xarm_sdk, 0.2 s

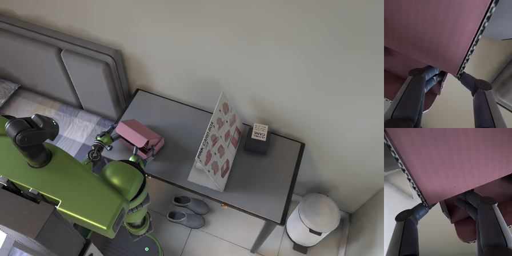R 517 -30 103, 100 -6 4, 5 98 22, 27, tips 0 -25 145, 12 19 146, -12 20 146. L 566 144 103, 88 -48 5, 48 85 -22, 0, tips 0 11 145, 12 -4 144, -12 -9 146. Base. Camera -237 -561 1633, 51 20 -84, 37 -93 1
right.set_servo_cartesian([517.0, -29.6, 102.6, 79.4, 77.3, 76.3])
right.set_gripper_position(184)
right.move_thumb(0.0, -24.8, 144.9)
right.move_index(11.5, 19.3, 146.4)
right.move_middle(-11.5, 19.7, 146.2)
left.set_servo_cartesian([566.2, 144.1, 102.8, -78.1, 77.3, -107.0])
left.set_gripper_position(3)
left.move_thumb(0.0, 11.4, 144.7)
left.move_index(11.5, -3.6, 144.3)
left.move_middle(-11.5, -8.7, 145.7)
base.move(0.0, 0.0, 0.0)

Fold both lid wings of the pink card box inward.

right.set_servo_cartesian([510.6, -27.1, 101.9, 79.6, 77.3, 76.5])
right.set_gripper_position(205)
right.move_thumb(0.0, -27.0, 145.2)
right.move_index(11.5, 20.1, 146.6)
right.move_middle(-11.5, 20.6, 146.4)
left.set_servo_cartesian([566.4, 143.5, 102.3, -78.2, 77.3, -107.1])
left.set_gripper_position(0)
left.move_thumb(0.0, 8.4, 143.7)
left.move_index(11.5, -0.6, 143.3)
left.move_middle(-11.5, -7.2, 144.9)
base.move(0.1, 0.1, 0.0)
